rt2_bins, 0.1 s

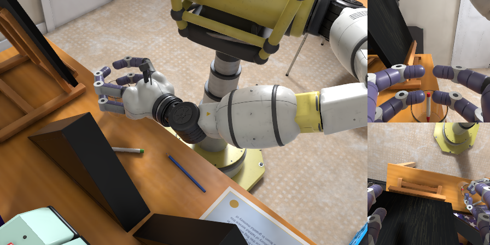R 427 -398 367, 0 0 -100, 7 100 0, 202, tips 29 -117 235, 29 116 235, -29 116 235, -29 -116 235. L 514 -209 133, -34 -92 -21, -94 34 0, 14, tips 29 20 211, 29 -20 210, -29 -20 211, -29 19 210. Camera 1268 333 977, -62 -24 -75, -44 90 8

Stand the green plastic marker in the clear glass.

0 128 128 128 128 128 128 0 128 128 128 128 128 128 128 128 128 128 128 128 128 128 130 130 123 127 236 128 129 128 128 127 127 128 127 128 128 129 128
